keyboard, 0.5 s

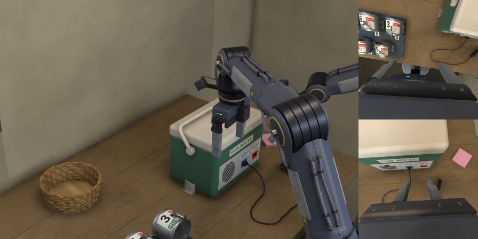R 316 847 1446, -38 87 31, 61 -2 79, 45. L 143 734 1211, 0 100 0, 56 0 83, 110. Base. Camera 1828, 1 48 87, 100 -2 0

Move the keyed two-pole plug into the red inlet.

R> a20 f31 s3 i5 e1 j7
